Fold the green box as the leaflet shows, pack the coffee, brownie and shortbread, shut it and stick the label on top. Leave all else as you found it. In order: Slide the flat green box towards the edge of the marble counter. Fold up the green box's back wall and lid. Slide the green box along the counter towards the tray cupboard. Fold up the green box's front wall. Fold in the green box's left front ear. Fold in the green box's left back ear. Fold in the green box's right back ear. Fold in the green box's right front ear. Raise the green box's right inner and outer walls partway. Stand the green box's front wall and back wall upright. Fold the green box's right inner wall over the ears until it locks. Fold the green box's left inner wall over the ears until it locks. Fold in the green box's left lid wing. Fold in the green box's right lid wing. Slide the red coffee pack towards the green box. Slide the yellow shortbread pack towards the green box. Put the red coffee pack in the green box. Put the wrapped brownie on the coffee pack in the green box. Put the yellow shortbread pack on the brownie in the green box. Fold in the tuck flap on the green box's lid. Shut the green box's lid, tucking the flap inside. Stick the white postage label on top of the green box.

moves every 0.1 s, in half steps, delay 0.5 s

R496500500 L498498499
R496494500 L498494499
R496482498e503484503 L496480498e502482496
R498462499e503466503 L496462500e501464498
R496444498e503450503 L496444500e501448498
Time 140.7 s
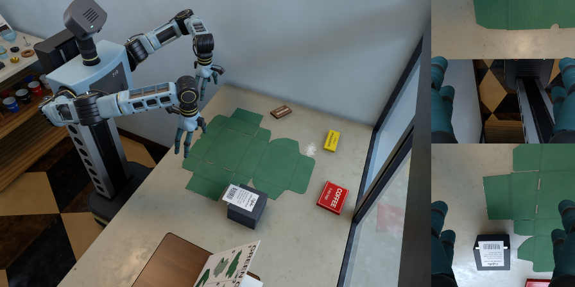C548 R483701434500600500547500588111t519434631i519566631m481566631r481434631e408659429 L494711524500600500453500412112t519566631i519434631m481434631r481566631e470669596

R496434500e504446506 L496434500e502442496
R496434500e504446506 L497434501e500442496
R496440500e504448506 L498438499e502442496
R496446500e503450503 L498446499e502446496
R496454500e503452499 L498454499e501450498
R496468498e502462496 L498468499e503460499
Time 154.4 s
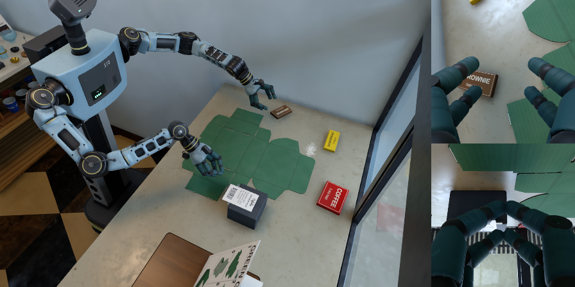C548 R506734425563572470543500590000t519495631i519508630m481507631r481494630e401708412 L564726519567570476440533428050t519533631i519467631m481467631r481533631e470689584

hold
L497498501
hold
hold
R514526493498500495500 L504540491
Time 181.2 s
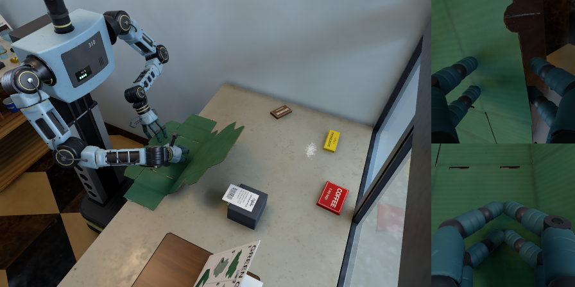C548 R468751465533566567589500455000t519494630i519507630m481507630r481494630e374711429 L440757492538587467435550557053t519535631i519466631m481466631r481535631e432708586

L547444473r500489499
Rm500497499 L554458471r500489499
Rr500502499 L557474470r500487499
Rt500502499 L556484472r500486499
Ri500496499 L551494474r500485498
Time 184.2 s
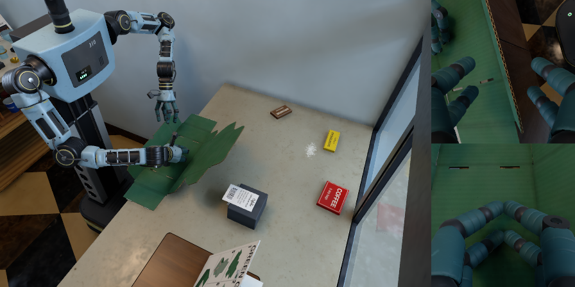C548 R468751465533567567589500455000t519494630i519507631m481507629r481494629e374711429 L450739504499583444435542563058t519537631i519463631m481463631r481537631e440679609

Ri500497498 L514484607482492556500
L516490612479488558500
L505520603479482557500
Ri500497499 L487552588481476553500
L471580575486474553500
L462590556489474550500
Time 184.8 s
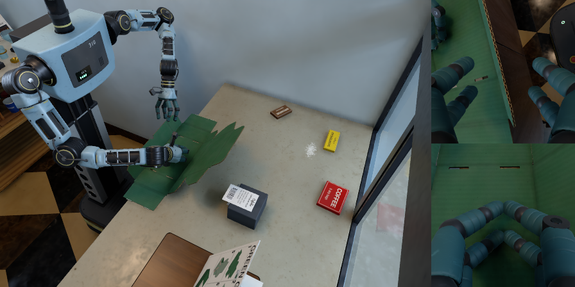C548 R468751465533566567590500455000t519494630i519507631m481507629r481494629e374711429 L449739509491581442431537562061t519539631i519462631m481461631r481539631e439671613

L464578497494482534500
L474556440496490518500
L504520421498498504500
L537490435500500496500
L561472455499500493500
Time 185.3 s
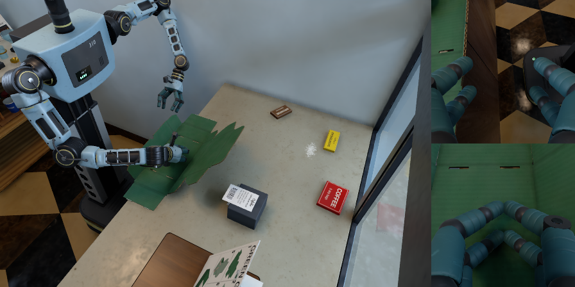C548 R468751465533567567589500455000t519494630i519507630m481507629r481494629e374711429 L447744530469563429413513548063t519540631i519461631m481461631r481540631e437657617

L569466463497498492500
L568472460495498491500i500499500
L560480454495500487500
L545484448493500482500e515522480
Ri500496499 L529486443488502477500e512518483
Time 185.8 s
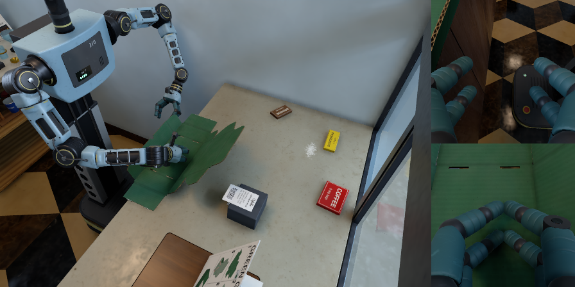C548 R468751465533567567589500455000t519494630i519507630m481507629r481494629e374711429 L445754524466556424409501542063t519540631i519461631m481461631r481540631e437672614

L508484442487502475500i500497500
L491486446486502472500
L478490451488502473500i500496500
L473494457488502477500i500499500m500501500
L472498464491502481500t500496500i500507500m500507500r500494500
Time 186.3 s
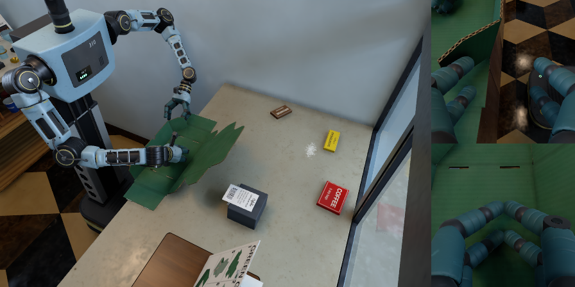C548 R468751465533567567589500455000t519494630i519507630m481507629r481494629e374711429 L458749515471556422409510541062t519540631i519462631m481461631r481540631e439676611

L476500470493500482500t500492499i500515499m500513499r500487499
L477502472493500486500t500487498i500521497m500519497r500480497
L479502478496502489500t500488498i500517497m500516497
L482502481497502492500t500500501i500497501m500496501r500503501
L486502483t500501502i500493502m500494502r500506502
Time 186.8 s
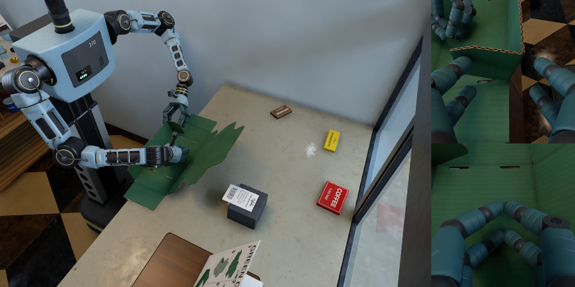C548 R468751465533567567589500455000t519494630i519507631m481507629r481494629e374711429 L457746505480553418414531541064t519540631i519460631m481461631r481540631e440678609

L487504485498500495500i500492502
L490506487t500499500i500498500m500500501r500500501
L491506490499502497500t500496499i500507499m500506499r500493499
L493504490499502497500t500494498i500511498m500510498r500490498
Rm500499500r500501500 L493504490498500495500t500494499i500511498m500509498r500491498
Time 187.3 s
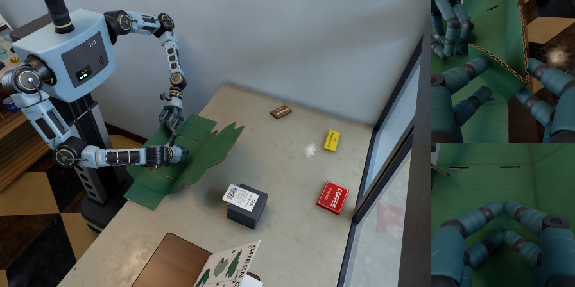C548 R468751465533567567589500455000t519494630i519507631m481507629r481494629e374711429 L452746499484551415418541540035t519528630i519477630m481478629r481523630e439681609

L493504490t500495499i500509498m500507498r500493498
L495504491498500495500t500495500i500508499m500506499r500494499
Ri500497498 L494504493t500495499m500505499r500495499
L494502493t500495499i500505499m500504499r500496499
L496502494t500495499i500506499m500505499r500495499
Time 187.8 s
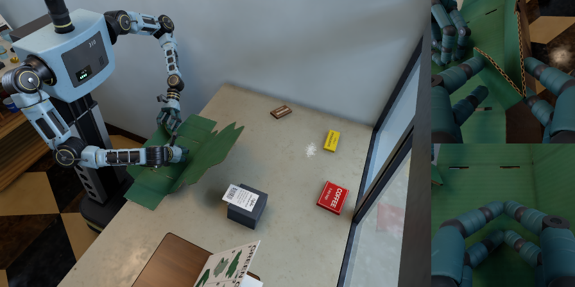C548 R468751465533567567589500455000t519494630i519507631m481507629r481494629e374711429 L450747497485550415419544540035t519526631i519475630m481477630r481523631e439682608

L497502492t500495499i500507498m500506499r500494498
Li500508498m500506499r500493498
L501500494t500494499i500509498m500507498r500491498
L502498495m500507498r500491498
Lt500495499i500507498m500507498
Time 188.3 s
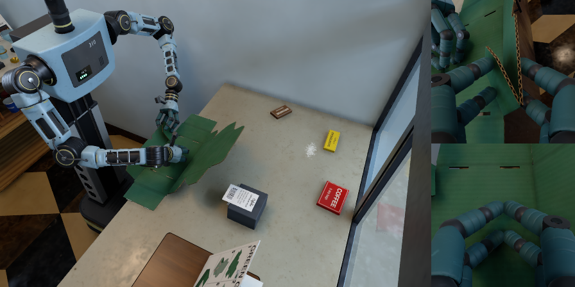C548 R468751465533567567589500455000t519494630i519507630m481507629r481494629e374711429 L448747496487550414421547539020t519520630i519483629m481486628r481515629e439683607

Lt500495498i500509496m500508497r500490496
Lt500494498i500511495m500510496r500487495
L502500496t500495499i500509497m500508497r500490496
L504500500t500499500i500503499m500502499r500497499
L507500505t500501500i500498500m500498500r500501500
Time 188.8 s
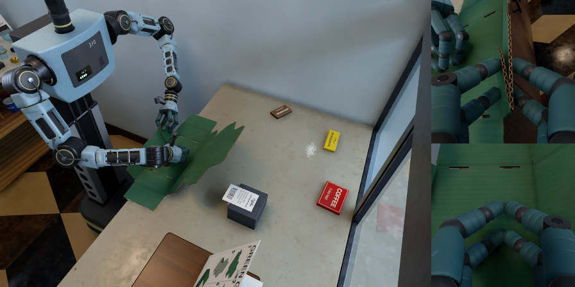C548 R468751465533567567589500455000t519494630i519507630m481507629r481494629e374711429 L448747495487550414421547539006t519513629i519491628m481491628r481510628e439684607

L509498508t500504500i500496500m500496500r500503500
L512498512501500503500t500505500i500495500m500495500r500505500
L515498515t500519501i500479501m500480502r500520501
L514498517502500505500t500524502i500468501m500473503r500531501
L514496517503500508500t500518501i500467499m500477502r500524501
L518496514505498509500i500483499m500485500r500512500
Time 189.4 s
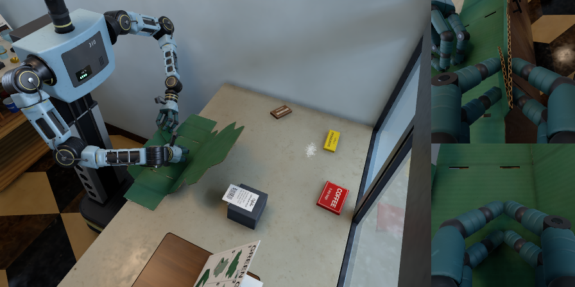C548 R468751465533567567589500455000t519494630i519507630m481507629r481494629e374711429 L449747496487550414421547539007t519513629i519490629m481491628r481512629e439683607

L523496517506498511500t500503500i500498500m500493500r500502500
L531498524508498517500i500505501
L537502549510498522500
L537508569511498525500m500499500
L527508558
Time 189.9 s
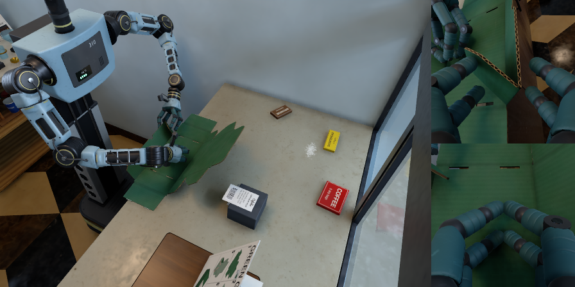C548 R468751465533567567589500455000t519494630i519507630m481507629r481494629e374711429 L451747499485550415420544540060t519537631i519461630m481467631r481538631e438682609

L514504532504498511500
L505502509
L503500499502500501500
hold
hold
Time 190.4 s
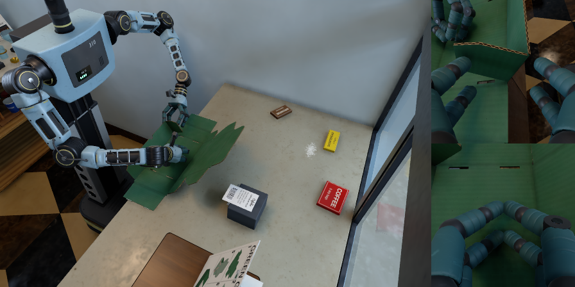C548 R468751465533567567590500455000t519494630i519507630m481507629r481494629e374711429 L457747507480553417414531541064t519540631i519459631m481461631r481540631e439678611

hold
hold
L501502498
L503504497
hold
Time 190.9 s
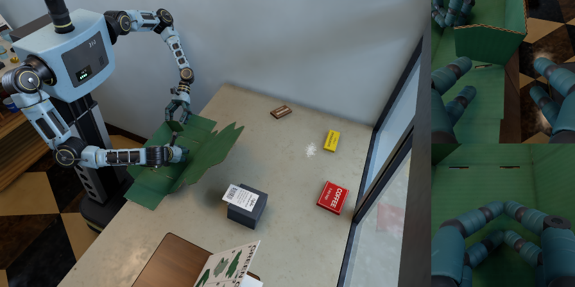C548 R468751465533567567589500455000t519494630i519507630m481507629r481494629e374711429 L459747512478553418413527541064t519540631i519460631m481460631r481540631e438676611

hold
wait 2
L546496500504498511500
L592490505507496523500e529520469
L629486509509494530500
L641484507510494533500
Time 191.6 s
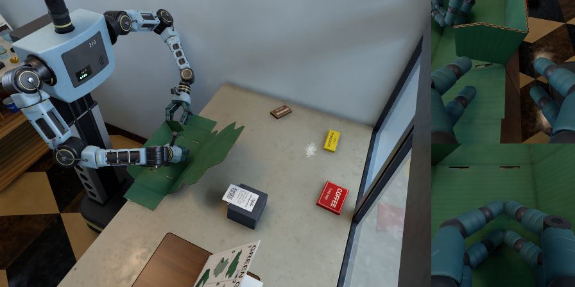C548 R468751465533567567589500455000t519494630i519507630m481507629r481494629e374711429 L459747512478554418413527541064t519540631i519460631m481460631r481540631e438677611

L642486501509492528500
Ri500496499 L639492491511486525500
L633502476509478515500
L631510461508472506500
L629516450509466500500
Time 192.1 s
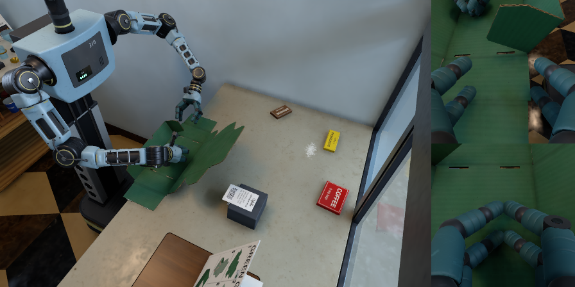C548 R468751465533567567589500455000t519494630i519507630m481507629r481494629e374711429 L474746513473553420409515540064t519540631i519460631m481460631r481540631e442680607

L628520447510464498500e542504394
L623520445511458496500e536496398
L609520441510458491500e528494405
L561520422507470494500e515500421
L508518412504486500500e504508447
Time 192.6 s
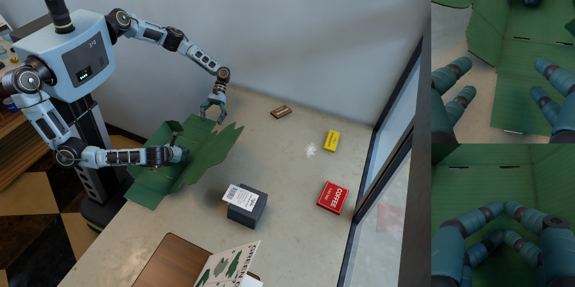C548 R469751465533567567589500455000t519494630i519507631m481507629r481494629e374712429 L503745510476554419404500529064t519540631i519460631m481460631r481540631e452687589

L453510449507496510500e493512521
L417500501511500520500e482502586
Rr500502500 L399490532513500525500e478488615
L390488530513502530500
L400492508509502530500t499505500
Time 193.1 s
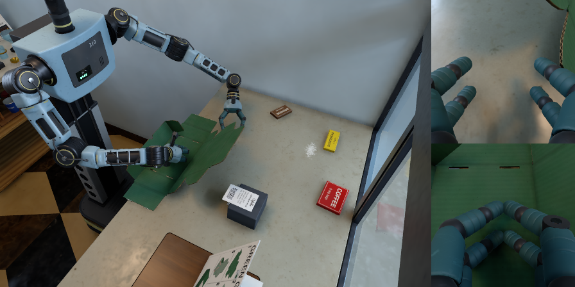C548 R469751465533567567589500455000t519494630i519507631m481507629r481493629e374711429 L524749497496558419400500505064t519540631i519460631m481460631r481540631e460688568

L422490483501502529500t499505500
L446486468496502529500t500504500
L463488460493500530500
L472492455493500525500
Ri500497498 L479496454493500521500t500501500i500501500m500501500r500499500
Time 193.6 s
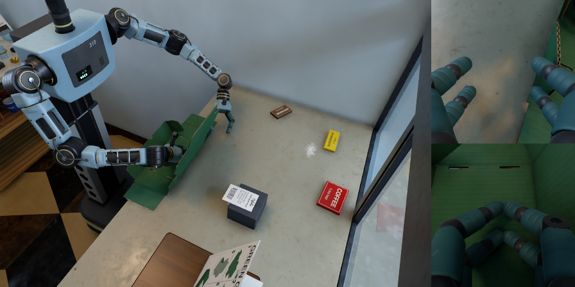C548 R469751465533567567589500455000t519494630i519507631m481507629r481494629e374711429 L507748497488563423401484503062t519538631i519460631m481460631r481540631e457687580

L484500456494498515500t500495500i500507500m500507500r500493500
L488504458494498513500t500490499i500514499m500513499r500487499
Ri500497499 L492506464492498509500t500486498i500520497m500519497r500480497
L494506469491498505500t500488498m500516497
L495506476490498502500t500501501i500496501m500497501r500503501
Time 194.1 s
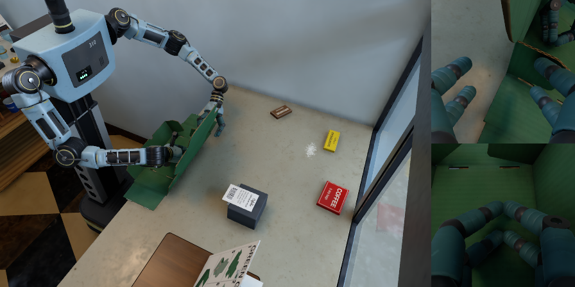C548 R469751465533567567590500455000t519494630i519507631m481507629r481494629e374711429 L497746490475557422406465504064t518540631i519460631m481460631r481540631e456688581

L494506480491498500500t500503502i500494502m500494502r500506502
L494506480492498499500t500504503i500494503
L496506485492498499500t500501501i500498501m500499501r500501501
L497504488t500495499i500508499m500508499r500492499
L496504489t500489497i500517496m500517496r500484496
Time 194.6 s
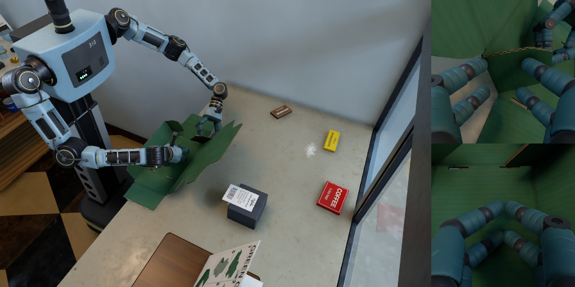C548 R469751465533567567590500455000t519494630i519507630m481507629r481494629e374711429 L495746483472550418409458505033t518526629i519476629m481478629r481522629e456691574

L496502489499500502500t500486496i500522494m500521494r500480494
L494502489501500503500m500515495
L494502489t500490498i500514496m500515495r500487496
L492502488503500503500t500492499i500507499m500513496r500492498
L494500489t500492499i500505500m500514496r500494499
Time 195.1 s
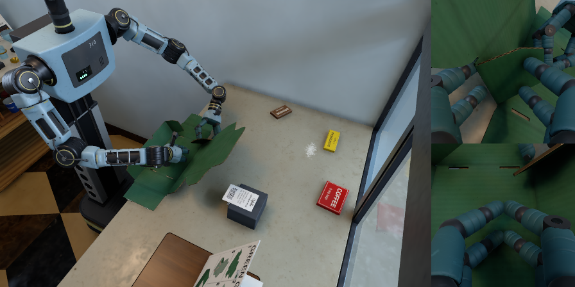C548 R469751465533567567590500455000t519494630i519507630m481507629r481494629e374711429 L494747480473545415409459507039t518527631i519472631m481476631r481524631e455694572

L494500489501500503500t500493499i500504500m500514496r500494499
L492500488i500505499m500515495
Ri500496498 L490500487m500515493
Lt500497498i500507497m500516492r500495498
L488498488t500497499
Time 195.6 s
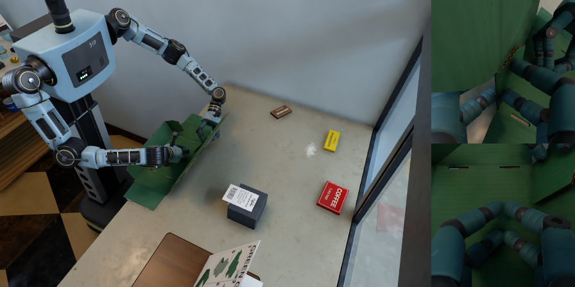C548 R469751465533567567590500455000t519494630i519507630m481507629r481493629e374711429 L493748478473546415410457506005t518513628i519492627m481488628r481505625e455694571

Ri500496499
Lt500498500i500505498m500513495r500497499
L492500492t500499500i500502500m500505499r500499500
L496500498t500501500i500499500m500499500r500502500
L498500504t500503500i500497500m500498500r500504501
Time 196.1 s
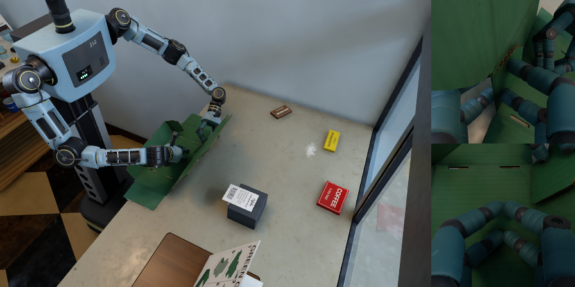C548 R469751465533567567590500455000t519494630i519507630m481507629r481493629e374711429 L493748478473546415410457506004t518511628i519491628m481488629r481503625e455694571

Rm500499500 L502500510500500500500t500506500i500495500m500496499r500506501
L506500516499500497500t500521502i500480501m500482500r500524504
L509500519498500495500t500533502i500468501m500472500r500531505
L509498519502500495500t501533500i500475501m500478500r500527504e506488516
L509496519510502498500t501513500i500488501m500489500r500517502
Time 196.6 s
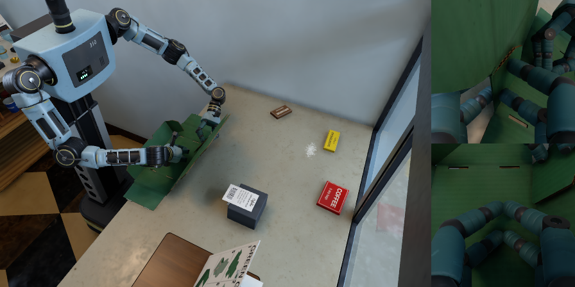C548 R469751465533567567589500455000t519494630i519507631m481507629r481493629e374711429 L493747478472545415410457506006t518511628i519489629m481485630r481503625e455694571

L507492525514502498500t500499501m500498501
L508494536518504495500t500494501r500504500
Ri500497498 L523500556516504489500
L540504568514504484500t500498500
L537506556510502487500t500498500r500501500
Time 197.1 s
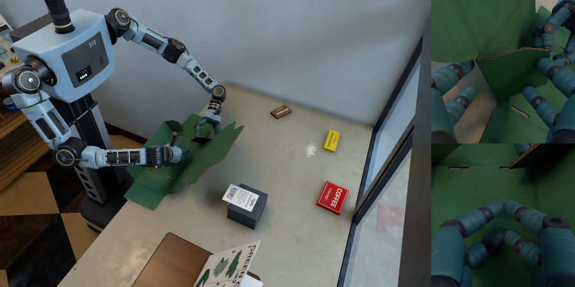C548 R469751465533566567589500455000t519494630i519507631m481507629r481494629e374711429 L494747481473546415409459506070t519547630i519460630m481460630r481534631e455694573

hold
hold
hold
hold
hold
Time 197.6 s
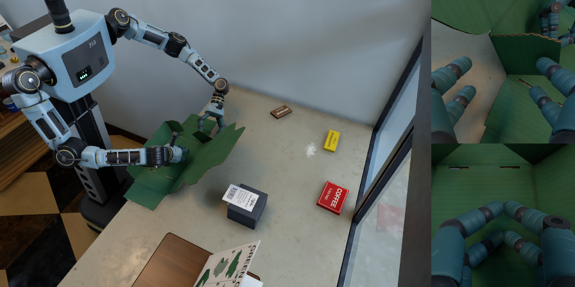C548 R469751465533567567590500455000t519494630i519507630m481507629r481494629e374711429 L499747492475556421407464504066t519542631i519460631m481460631r481539631e456689578

R480480467i500497499 L485482500501508492500t500495500i500505500m500504500r500495500
R462446433t500494501i500505501m500507502r500493502 L470464504501518483500
R446430395501502498500t500479502i500520502m500522503r500477503 L457448507502524475500t500495500i500505500m500505500r500495500
R433438374503504497500t500471501i500529501m500531502r500468502 L447442507503526473500t500495500i500505500m500505500r500495500
R430458360504506495500t500476499i500525500 L447442507504528471500t500495500i500505500m500505499r500495500
R436472352505506498500r500485499 L449446506503528473500t500495500i500505500m500505499r500495500
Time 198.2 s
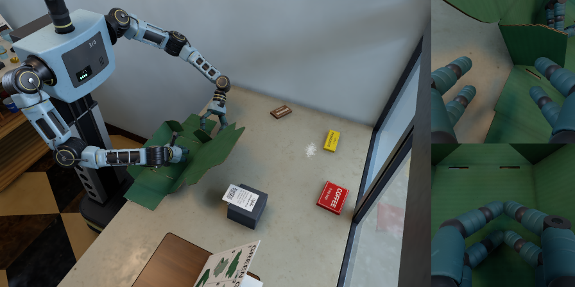C548 R469751465533567567590500455000t519494630i519507630m481507629r481494629e374711429 L500747494476558423406466504065t519540631i519460631m481460631r481540631e457688579

R454484346505514498500i500506499m500506499r500494499 L454452501503528473500t500495500i500505500m500505500r500495500
R469494342505524498500t500499500r500499499 L454456495503528473500t500495500i500505500m500505500r500495500
R483500340504534495500m500500499 L450460485507526475500t500495500i500505500m500505500r500495500e508472508
R491504347504536495500m500499500 L442464472511522479500t500495500i500505500m500505500r500495500
R494502390502528496500 L439470456518516484500t500495500i500505500m500505500r500495500
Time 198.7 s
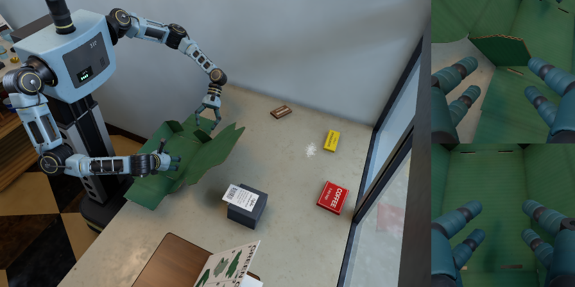C548 R459741445535566567588500453048t519467632i519531632m481533632r481467632e363710419 L493738495475564428403482518050t519533631i519467631m481466631r481533631e456682589

R497502442 L438480442522514486500t500495500i500505500m500505500r500495500
R498500479m500499500r500501500 L439494434525512487500t500495500i500505500m500505500r500495500
L443508431525510487500t500495500i500505500m500505500r500495500
L448526435522508490500t500495500i500505500m500505500r500495500
L454544440517506492500t500495500i500505500m500505500r500495500
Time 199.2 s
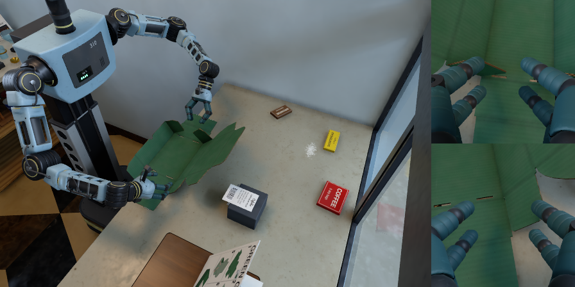C548 R453740412548562562579500439058t519463631i519537631m481538631r481462631e357706411 L483729494475572436407499535035t519525631i519474631m481473631r481526631e456676593

L465562456t500495500i500505500m500505500r500495500
L476576470t500495500i500505500m500505500r500495500
L485584480t500495500i500505500m500505500r500495500
L489586486t500495500i500505500m500505500r500495500e492530473
L492574492t500495500i500505500m500505500r500495500
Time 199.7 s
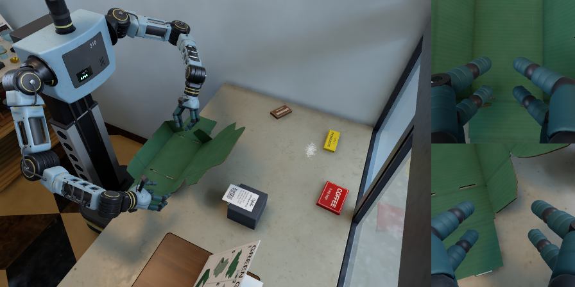C548 R453740405553561559575500433058t519463631i519537631m481537631r481463631e357705409 L471729480477584451410501543020t519517631i519481631m481481631r481519631e462677581

L496558498t500495500i500505500m500505500r500495500
L497544501i500505500m500505500r500495500
L499534502i500505500m500505500r500496500
L498524504t500498499i500503498m500502499r500498499
Lt500496498i500506497m500505498r500494498
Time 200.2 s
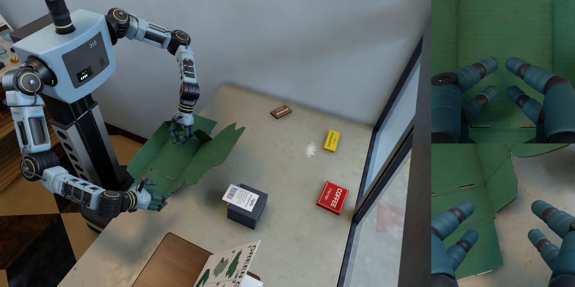C548 R453740405553561559575500433058t519463631i519537631m481537631r481463631e357705409 L466744473477587455411500545005t519509631i519488631m481488631r481511631e461684572

hold
hold
Lt500496499
hold
hold
